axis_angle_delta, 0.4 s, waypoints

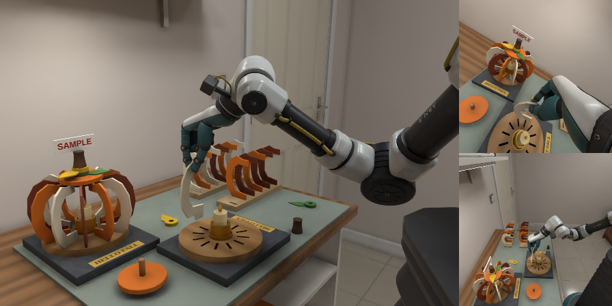R 481 -386 205, 16 11 -98, 86 -50 8, 0, tips 15 39 125, 16 55 125, 7 44 65, -10 42 58, -22 41 53. Base. Camera 279 320 422, 17 -95 -25, -98 -17 1

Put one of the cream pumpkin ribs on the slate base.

position: -3.0 5.6 -1.0; rotation: 0.04 -0.03 1.00 18.0; thumb: 0.1 0.7 -0.2; index: 0.1 -0.6 -0.2; middle: 0.0 0.0 0.1; ring: 0.0 0.0 0.0; little: 0.0 0.0 0.0
base: 0.0 0.0 0.0
